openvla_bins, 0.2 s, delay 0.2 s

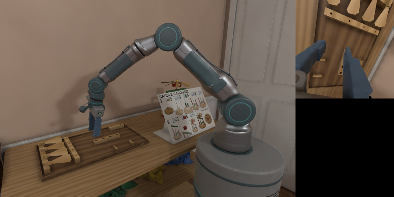R -288 156 906, -24 90 36, -56 -43 71, 52. Base. Camera 507, 0 -97 -25

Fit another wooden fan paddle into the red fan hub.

104 147 104 131 108 131 146 128 128 128
